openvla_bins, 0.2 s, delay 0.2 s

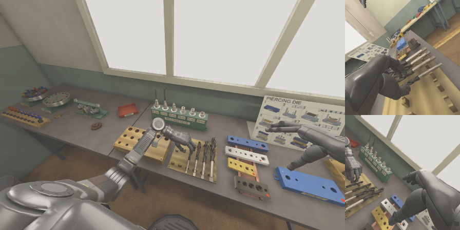R 337 100 360, -18 48 86, -14 -88 46, 96, tips 15 -12 123, 21 106 124, 4 106 125, -13 107 122, -28 104 102. L 84 199 634, 39 77 51, -87 13 48, 27, tips 15 -25 125, 23 -66 125, 6 -69 126, -10 -41 66, -21 -39 60. Base. Head 21 41. Camera 626, 0 -76 -65

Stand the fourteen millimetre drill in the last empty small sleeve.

128 128 128 128 128 128 255 128 128 128 128 128 128 128 128 128 128 128 128 128 128 128 128 128 128 128 128 128 44 128 126 128 128 128 127 128 131 128 128 129 128 128 128 128 128 128 128 128 128
